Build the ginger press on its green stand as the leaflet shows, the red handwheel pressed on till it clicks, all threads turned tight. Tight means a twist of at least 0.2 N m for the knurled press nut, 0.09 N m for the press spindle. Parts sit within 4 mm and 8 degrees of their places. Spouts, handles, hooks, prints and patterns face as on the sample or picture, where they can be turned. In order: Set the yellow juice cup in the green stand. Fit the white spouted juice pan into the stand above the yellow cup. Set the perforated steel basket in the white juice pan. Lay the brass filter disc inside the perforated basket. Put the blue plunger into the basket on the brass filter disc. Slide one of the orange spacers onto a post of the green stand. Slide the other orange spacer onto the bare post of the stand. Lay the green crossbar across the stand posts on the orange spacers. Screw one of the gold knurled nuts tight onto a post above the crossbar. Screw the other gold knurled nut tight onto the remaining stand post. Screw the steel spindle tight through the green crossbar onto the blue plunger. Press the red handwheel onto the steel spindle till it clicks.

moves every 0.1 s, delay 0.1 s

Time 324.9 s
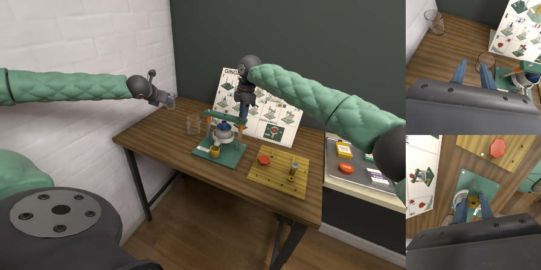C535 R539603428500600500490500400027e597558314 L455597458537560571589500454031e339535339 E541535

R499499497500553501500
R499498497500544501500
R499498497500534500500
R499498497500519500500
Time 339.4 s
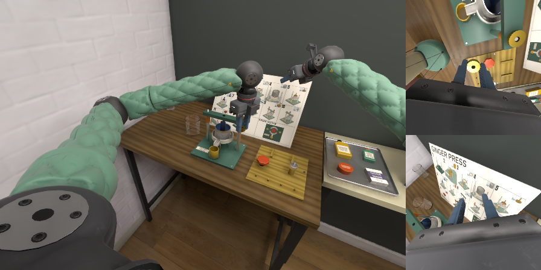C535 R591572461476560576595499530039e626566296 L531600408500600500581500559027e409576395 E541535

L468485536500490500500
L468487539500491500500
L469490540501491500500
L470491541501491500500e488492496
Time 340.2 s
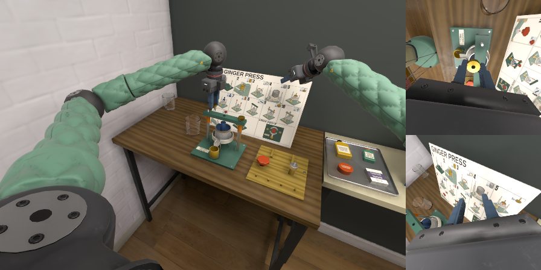C535 R591572461476560576595499530039e626566296 L505594443501600499562500578027e394569390 E541535

L489505515501494500500
L495507506501496501500
L499506500
L500504499500498500500
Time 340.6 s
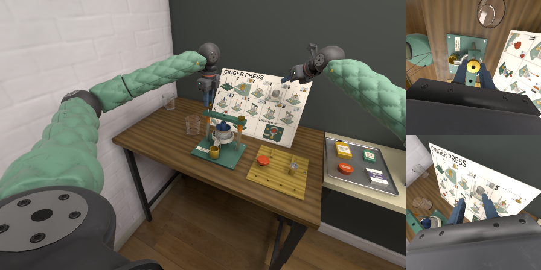C535 R591572461476560576595499530039e626566296 L502597448500600500557500582027e393569389 E541535

L500501498500492500500
L500499498500485500500
L500498498500477500500
L500498499500472500500
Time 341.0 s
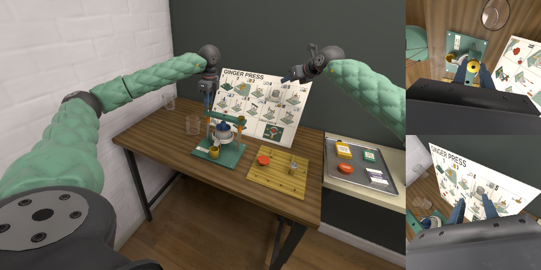C535 R591572461476560576595499530039e626566296 L502598448500600500539500592027e393570389 E541535

L501498499500475500500
L501498498500482500500
L500497498500490500500
hold
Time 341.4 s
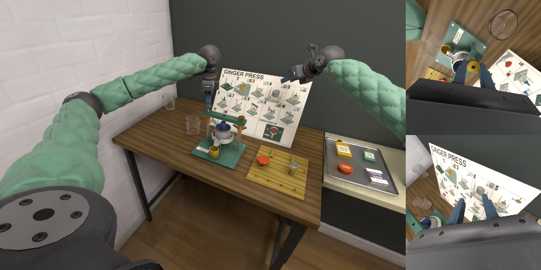C535 R591572461476560576595499530039e626566296 L502598448500600500511500599027e393570389 E541535

hold
L500498498
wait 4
L500497497
hold
hold
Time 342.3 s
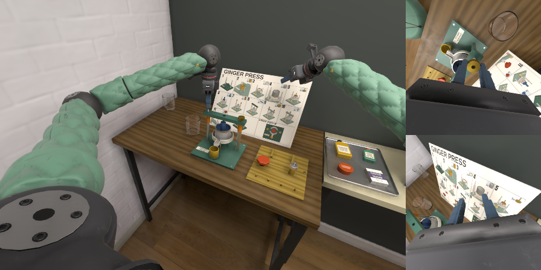C535 R591572461476560576595499530039e626566296 L502598448500600500511500599027e393570389 E541535

hold
L500499499
L500500500
L500501500
L501502499
L501503498
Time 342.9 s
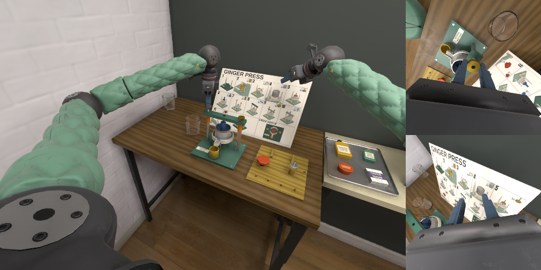C535 R591572461476560576595499530039e626566296 L502599448500600500511500599027e393571389 E541535

L500503498
L500503498501500499500
L500503498
L499503498
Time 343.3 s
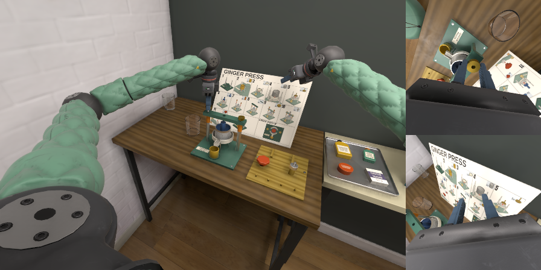C535 R591572461476560576595499530039e626566296 L502601448501600501511499599027e392571388 E541535

L500503498
L501502498
L501501498
hold
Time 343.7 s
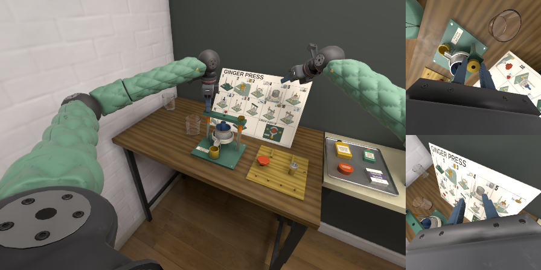C535 R591572461476560576595499530039e626566296 L502603448501600501511499599027e392571388 E541535

hold
hold
L501501498500512500500
L501501498500525500500
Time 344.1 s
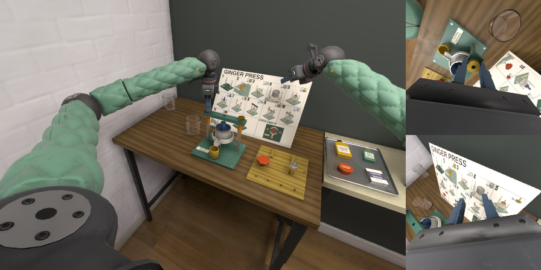C535 R591572461476560576595499530039e626566296 L502603448501600501517499598027e392571389 E541535

L501501498500539500500
L500502498500548500500e506500503
L500502498500552500500
L500502498500554500500
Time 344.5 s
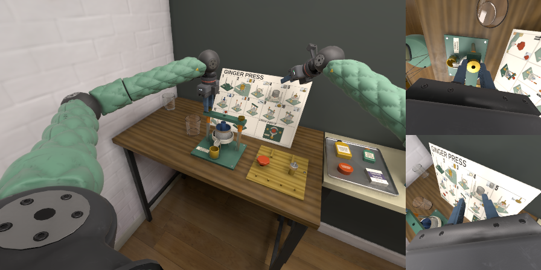C535 R591572461476560576595499530039e626566296 L502603448501600500574499567027e392570389 E541535

L501502498500553500500
L501502498500553500500
L501502498500554500500
L501502498500553500500
